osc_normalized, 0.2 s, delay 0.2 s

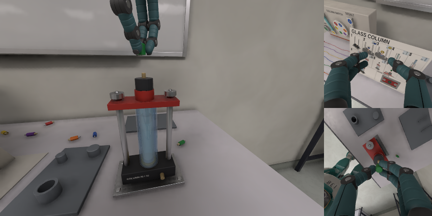R 370 -183 1092, 1 0 -100, 49 -87 1, 4, tips 0 -12 145, 12 10 146, -12 9 146. L 583 291 1102, 83 -14 -54, -17 -99 0, 45, tips 0 32 146, 12 -31 147, -12 -31 146. Base. Head -42 21. Camera 177 -62 1058, 70 -62 -36, -67 -75 0

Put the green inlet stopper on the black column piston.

[0.000, -0.003, -0.072, -0.005, -0.005, 0.000, 1.00, 0.000, 0.000, 0.000, 0.000, 0.000, 0.000, 0.000, 0.000, 0.000, 0.000, 0.000, 0.000, 0.000, 0.000, 0.000, 0.28, 0.000, 0.000, 0.000, 0.000, 0.000, 0.000, 0.000, 0.000, 0.000, 0.000, 0.000, 0.000, 0.000, 0.000]
